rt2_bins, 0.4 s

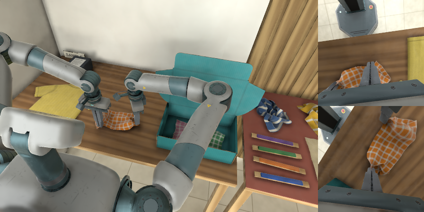R 533 -41 36, 0 0 -100, 88 48 0, 2. L 462 123 46, 0 0 -100, -1 100 0, 2. Base. Camera -126 -287 840, 70 15 -70, 24 -97 3

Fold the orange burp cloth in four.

0 125 127 153 132 118 85 253 142 129 161 128 116 128 254 128 128 128
